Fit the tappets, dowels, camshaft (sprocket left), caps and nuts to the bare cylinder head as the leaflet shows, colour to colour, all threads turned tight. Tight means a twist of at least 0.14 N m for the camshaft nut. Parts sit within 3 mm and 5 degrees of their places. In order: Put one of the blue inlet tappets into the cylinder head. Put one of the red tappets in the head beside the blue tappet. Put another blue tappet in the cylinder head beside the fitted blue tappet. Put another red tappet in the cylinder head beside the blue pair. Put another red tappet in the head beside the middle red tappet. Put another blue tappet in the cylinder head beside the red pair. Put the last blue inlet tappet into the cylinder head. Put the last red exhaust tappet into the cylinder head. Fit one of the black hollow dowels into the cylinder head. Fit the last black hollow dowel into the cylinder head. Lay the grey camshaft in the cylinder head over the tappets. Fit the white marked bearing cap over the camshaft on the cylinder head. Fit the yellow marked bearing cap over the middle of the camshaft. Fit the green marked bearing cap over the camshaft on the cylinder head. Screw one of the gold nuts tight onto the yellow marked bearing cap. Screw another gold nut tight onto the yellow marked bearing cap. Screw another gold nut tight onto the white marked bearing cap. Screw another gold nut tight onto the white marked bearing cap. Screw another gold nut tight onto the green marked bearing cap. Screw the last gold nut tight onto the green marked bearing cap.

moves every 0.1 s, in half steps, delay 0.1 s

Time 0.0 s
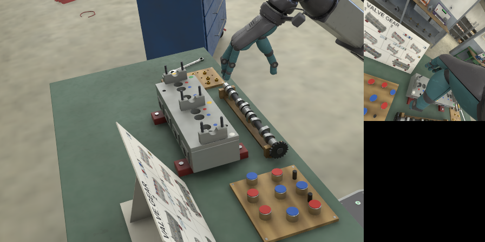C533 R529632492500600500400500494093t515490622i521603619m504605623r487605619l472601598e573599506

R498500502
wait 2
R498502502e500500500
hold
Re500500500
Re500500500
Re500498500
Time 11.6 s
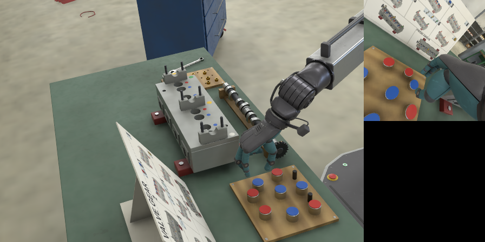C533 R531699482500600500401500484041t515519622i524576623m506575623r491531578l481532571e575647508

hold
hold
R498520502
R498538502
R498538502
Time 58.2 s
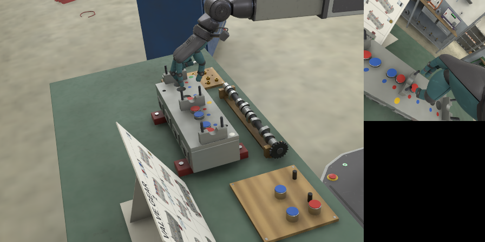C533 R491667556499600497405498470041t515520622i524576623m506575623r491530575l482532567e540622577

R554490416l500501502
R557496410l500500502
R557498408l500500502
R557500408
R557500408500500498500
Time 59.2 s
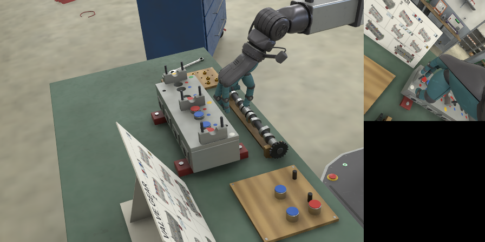C533 R523665507499600498404498471041t515519622i524576623m506575623r491531578l482532570e567619536

R557500410
R557502410
R555508414500500500500
R550524421
R540546434
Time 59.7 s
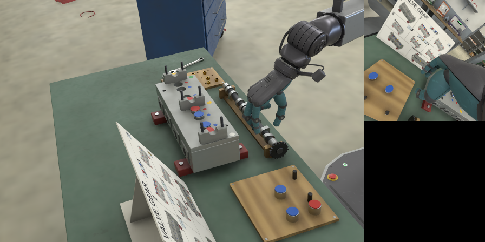C533 R539666481499600499404499471041t515519622i524576623m506575623r491531578l482532570e581619514

R525572457500498498500
R513590477
R505596493
R502594498
R500576502500500500500
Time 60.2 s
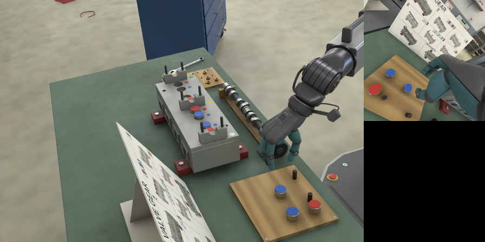C533 R544689473500600500404500470041t515519622i524576623m506575623r491531578l482532570e586636504

R498556502
R498528502
R498508502
hold
hold
R500518502
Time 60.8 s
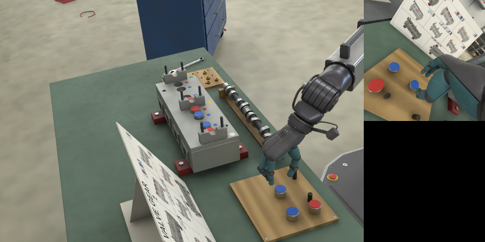C533 R544699473500600500404500470041t515519622i524576623m506575623r491531578l482532570e586647504

R500536502
R500538502
R498530502
R498528502
R500524502
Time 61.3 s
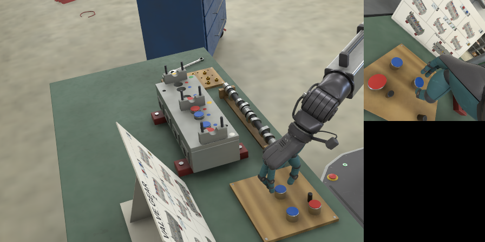C533 R545707473500600500404500470041t515519622i524576623m506575623r491531578l482532570e586654504

R500514500
hold
R498500502
hold
Rt500502500i500494500m500498500
Rt500505500i500491500m500495500
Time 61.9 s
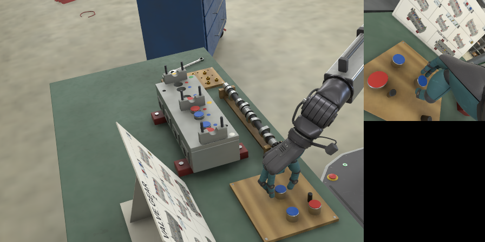C533 R545710473500600500404500470041t515519622i524576623m506575623r491531578l482532570e586657504

Rt500508500i500491500m500492500
Rt500510500i500491499m500490500
Rt500502500i500495500m500499500
Rt501505498i499493499m500499499r500500497l501500499
Rt502510496i499492498m500498498r501499496l501499496
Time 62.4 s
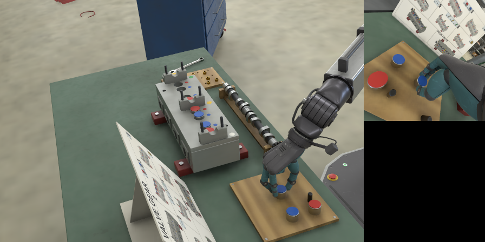C533 R545710473500600500404500470026t514526622i524566623m506567623r491531578l482532570e586657504

Rt502511496l502499496
R500498502t501508499i499493499r500499496l502499496
R498490502t501508499i499492499m500497500r500499496l501500496
R498480502t501509498r500499496l501499496
R498468504r500499496l501499496
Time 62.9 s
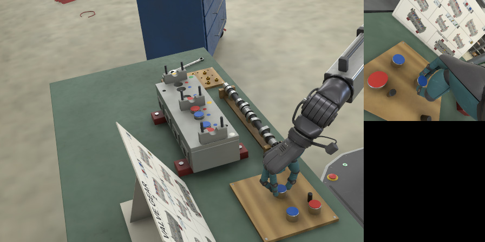C533 R545709473500600500404500470025t515526622i524566623m506566622r492530574l484531564e586656504

R497452506t502511497m500498499r500499496l501500496
R493430509r500499496
R490412515t502512497r500499496
R488400519t502513496i499492498m500497499r500499496l500500498
R485396520t502514496i498491498m500496499r500500496
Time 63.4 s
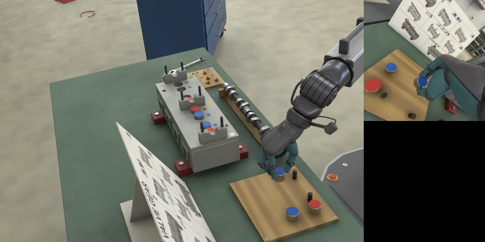C533 R543693475500600500404500470025t514526622i524565623m506566622r492528568l484531558e585643506

R483396524
R480398532
R470412547r500501498
R458434563
R450458581
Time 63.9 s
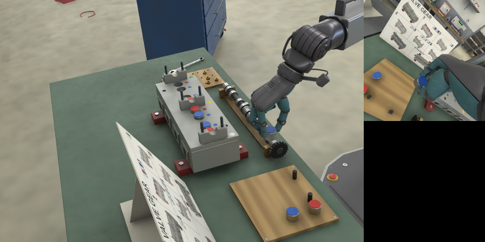C533 R538666483500600500405500470024t515526622i524565623m506566622r492528565l484531556e581619513

R445478590
R443494592
R440498594
R440500594
R440500596
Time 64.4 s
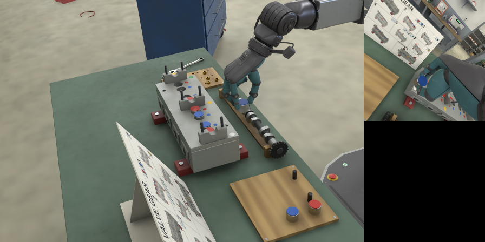C533 R523660507500600500405500470024t515526622i524565623m506566622r492529565l484531556e569614534

R440500596
R442498594
R442500596
R442500594
R440500594
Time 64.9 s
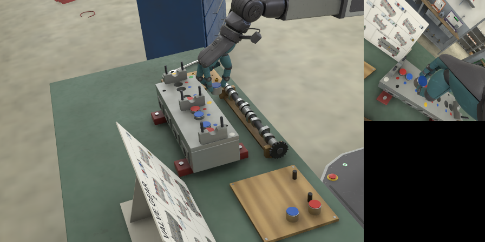C533 R507660533500600500405500470024t515526622i524565623m506566622r492529565l484531556e555614556

R442500594
R442506594
R445516590
R452534577
R463552560
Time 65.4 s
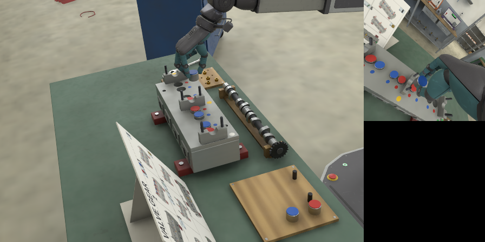C533 R492661558500600500405500470024t515526622i524565623m506566622r492529565l484531556e541615577

R475562539
R485566524
R490552515
R495532509t503513496m500496498r500500498
R498518504
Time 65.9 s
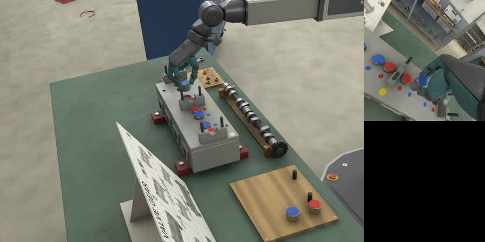C533 R485677569500600500405500470024t515526622i524565623m506566622r492529565l484531556e535629586

hold
R500498500
hold
hold
hold
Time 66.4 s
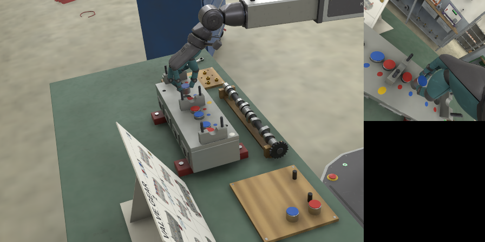C533 R485679569500600500405500470024t516526622i524565623m506565622r492528565l484531556e535631586

R500512500
R500524500
R500522500
R500512500
R498506502
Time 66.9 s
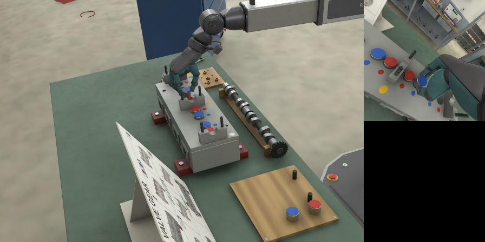C533 R485683569500600500405500470024t516526622i524565623m506565622r492528565l484531556e535634586

R496506502
R498512502
R500518500
hold
R500504500t500514496m500497499
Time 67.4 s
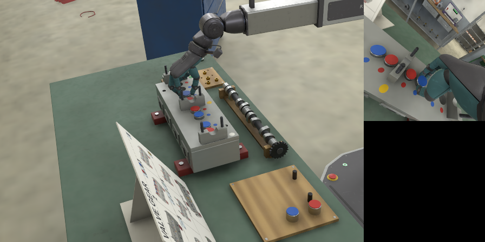C533 R485686569500600500405499470024t516526622i524565623m506565621r492528565l484531556e535637586

hold
hold
R498500502500500498500t501510497i499493498m500497499
Rt501503500i500498500m500499500r500500499
Rt501500500i500501500m500500499r500500501
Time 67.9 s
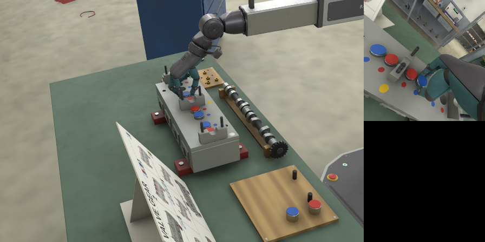C533 R485687569500600500405500470024t514526622i524565623m506566622r492528565l484531556e535637586

R500496500t500499500m500501500r499500500
R500488500i500501500r500500499
R500478500t500499500m500501500r500500499
R500468498t500497500i500503500m500503500r501500500
R503462494t500494500i500509500m500508501r499501505l499500502
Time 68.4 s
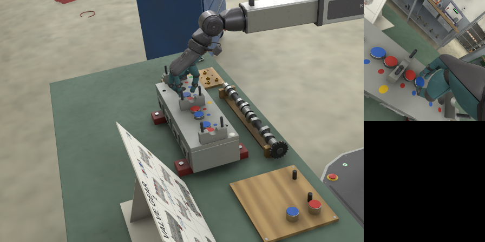C533 R485683569500600500405500470028t515524622i524567623m506567622r493528565l484531556e535635586

R508450487i500508499r499501506l499500508
R511438477t500497500l499500507
R521442460r499502508l500501507
R531452441m500501500r500501503l500501504
R539468424r500501503
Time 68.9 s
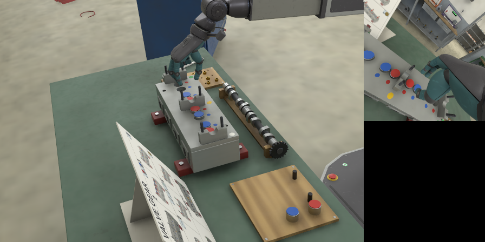C533 R489669561500600500404500470041t514519622i524575623m506575623r491530574l483531565e538623581

R545482413r500501503l500501505
R549494407l500500504
R550498405l500501502
R549500407l500501502
R549500409
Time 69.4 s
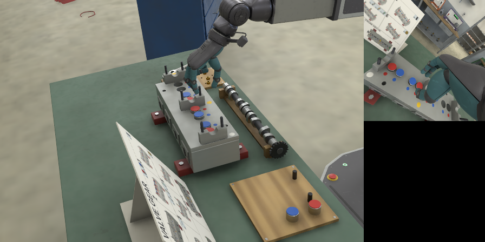C533 R502665537500600500404500470042t515519622i524576623m506575623r491531578l482532569e549618560

R549500407
R547500409
R547500409
R549500407
R549500407
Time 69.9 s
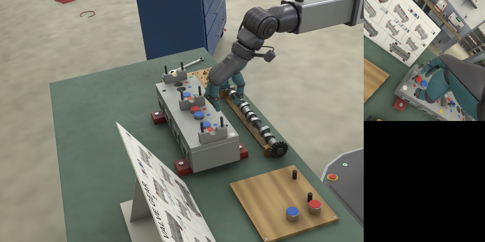C533 R516665510500600500404500470042t515519622i524576623m506575623r491531579l482532570e561619538

R549498409
R549498409
R549500407
R547500409
R547502409
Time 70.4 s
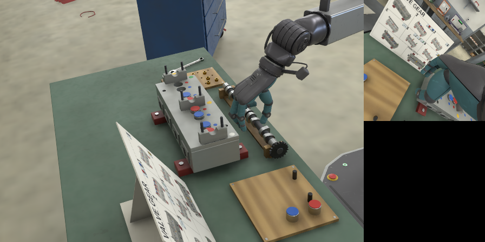C533 R531665484500600500404500471042t515519622i524576623m506575623r491531579l482532570e573618516

R547514409
R546528415
R541550424
R534570438
R524586453
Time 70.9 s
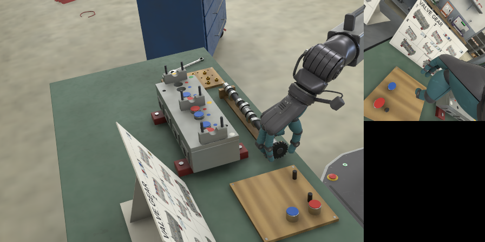C533 R543674461500600501404501471042t515519622i524576623m506575623r491531579l482532570e583624494

R516592466
R513586475
R510572483
R505548491
R502532496
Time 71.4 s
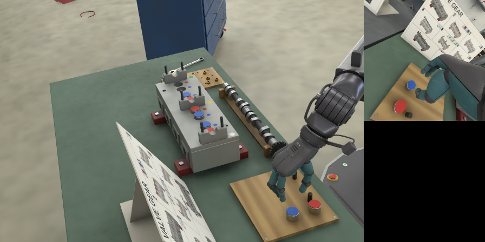C533 R548696453501600500404501470042t515519622i524576623m506575623r491531579l482532570e587644485

R500514500
hold
R498500502
hold
R498502500
R498516500
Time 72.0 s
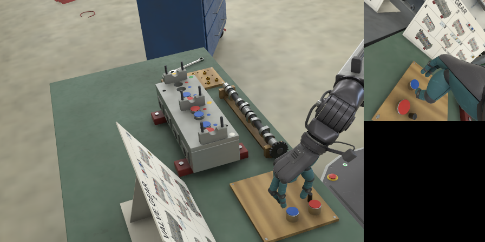C533 R548699452501600500404501470042t515519622i524576623m506575623r491531579l482532570e587648485

R500532500
R500536500500502502500
R498530502
R498528502500500500500
R498524502
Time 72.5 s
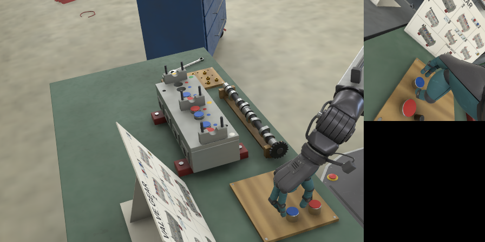C533 R548707452500600500404500471042t515519622i524576623m506575623r491531579l482532570e588654484

R498512502
R500504502
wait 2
Rt500502500m500499500
Rt500505500i500496500m500495500
Rt500508500i500493500m500492500
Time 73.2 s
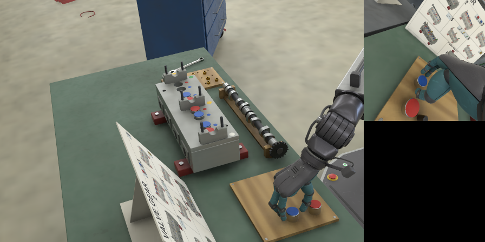C533 R548710452500600500404500471041t515519622i524576623m506575623r491531579l482532570e588657484

Rt500511500i500490500m500490500
Rt500509500i500490500m500495500
Rt501500500i500497500m500501500
Rt501503499i499501500m500498499r500500499
Rt501509497i499499499m500495498r500499496l500500498
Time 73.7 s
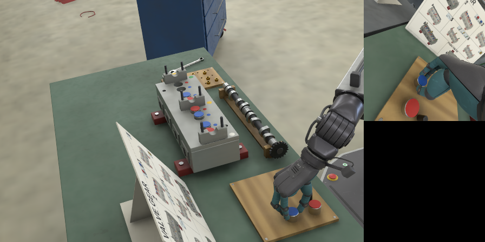C533 R548710452500600500404500471026t514527623i525567623m506568623r491531579l482532570e588657484

R498498500t501510497i499498499l501499496
R498492500i499496499r500499496
R498484502i499495500m500494499r500499496l502499496
R497474506t500509498r500499496l501500496
R493466511i499495499r500499496l501500496
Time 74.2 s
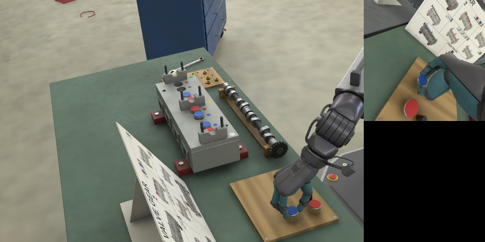C533 R548709452500600500404500471025t515528622i524568623m506567623r492530575l483531566e588656484

R485458526t500510497r500499496l501499496
R479452542t501511497m499494498r500499496l501500496
R471442557t501513496i500495499m499493497r500499496l500500497
R466434564i500494499r500499496l500500498
R461430570t501513496r500500496l500500498
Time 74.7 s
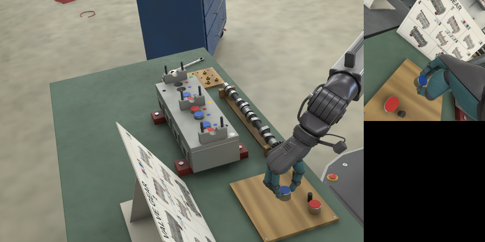C533 R544696460500600500404500471024t515528622i523568623m506567623r492529569l484531559e584645492

R463432572i499494499r500500496
R463432572
R461430572
R461434572r500500497
R461434572
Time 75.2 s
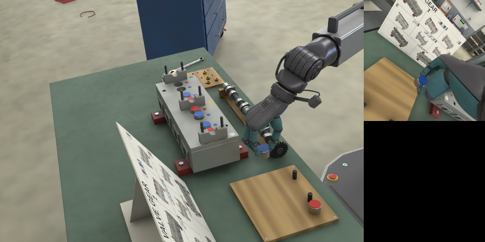C533 R534677480500600500404500471024t515528622i524568623m506566623r492528565l483531556e577629510

R461440576
R458448582
R456460585
R453472591
R451484593
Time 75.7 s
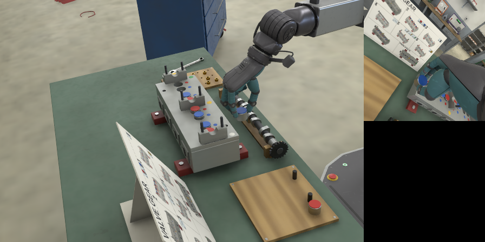C533 R523662501500600500404500471024t515528622i524568623m506566623r492528564l483531556e568616529

R451492593
R450498595
R452500595
R450500595
R450500595
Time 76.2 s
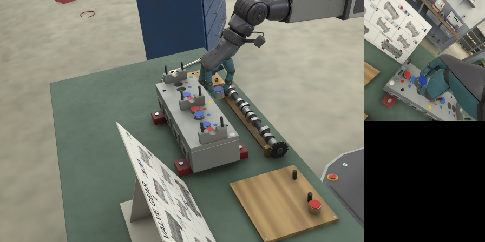C533 R509660527500600500404500471024t515528622i524568623m506566623r492528564l483531556e557614551

R450500595
R452500595
R453506593
R453516593
R453528589t500513496
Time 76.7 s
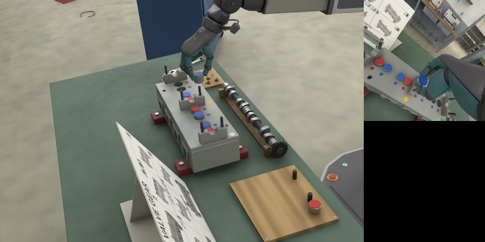C533 R496660553500600500404500471024t515528622i524568623m506566623r492528564l483531556e545615572

R456538585
R458546580
R463552572
R469552561
R476544547
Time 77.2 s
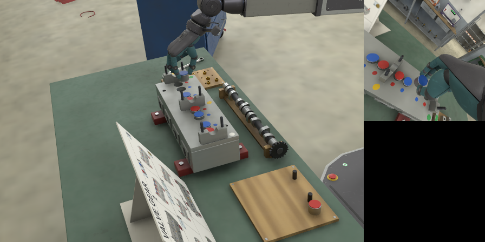C533 R484672576500600500404500471024t514528622i524567623m506567623r492528564l483531556e534624592

R484530530
R492518515
R497508506
hold
R500500502
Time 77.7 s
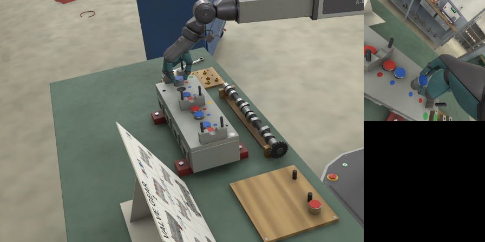C533 R480679583500600500404500471024t514528622i524567623m506567623r492528564l483531556e531631598

hold
hold
R500506500
R502514500
R504516498
R502514498
